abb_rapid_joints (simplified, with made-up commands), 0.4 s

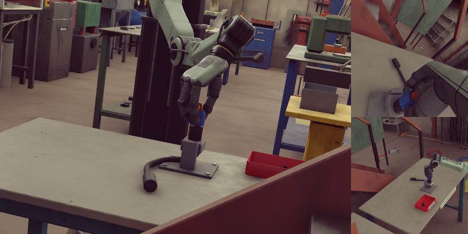R joints -44 54 61 -35 -99 61, 685 432 142, 1 0 -100, 89 -46 0, 26, tips 10 33 147, 33 75 149, 9 80 150, -13 52 67. Torso joints 559. Camera 2093 899 458, -91 -35 -21, -38 92 13
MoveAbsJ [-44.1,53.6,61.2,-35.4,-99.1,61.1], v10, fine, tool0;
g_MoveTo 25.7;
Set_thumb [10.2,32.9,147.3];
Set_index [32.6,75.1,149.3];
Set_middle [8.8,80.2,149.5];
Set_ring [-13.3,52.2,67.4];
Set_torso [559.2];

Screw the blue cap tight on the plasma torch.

MoveAbsJ [-44.1,54.1,60.4,-35.7,-100.1,62.1], v10, fine, tool0;
g_MoveTo 25.5;
Set_thumb [10.3,31.7,147.3];
Set_index [32.6,76.2,149.3];
Set_middle [9.3,80.8,149.6];
Set_ring [-13.3,52.3,67.4];
